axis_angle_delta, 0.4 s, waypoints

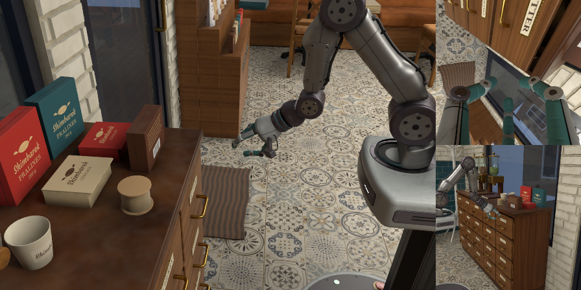R 448 -73 890, 72 -14 -68, 64 -25 73, 35, tips 0 -25 123, 21 12 123, -21 12 123. Camera 393 820 1447, 11 -84 -53, -99 -13 0

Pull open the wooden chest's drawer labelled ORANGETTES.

position: 2.3 4.8 -13.1; rotation: -0.49 -0.17 0.85 15.7; gripper: 3.6; thumb: 0.0 0.0 0.0; index: 0.1 0.0 0.1; middle: -0.1 0.0 0.1
